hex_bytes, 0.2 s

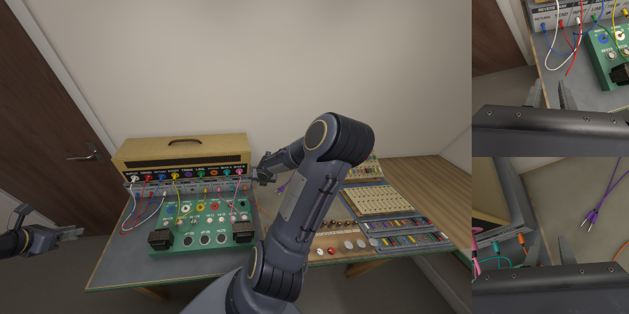R 134 621 529, 6 89 45, 99 1 -15, 28. L -564 556 246, 15 80 59, 97 0 -24, 28. Base. Head -40 41. Camera 760, 0 66 75, 100 0 0

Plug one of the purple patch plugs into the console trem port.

8C9A208CB8277B37A6BFC805802804800800800BF6800800800800800
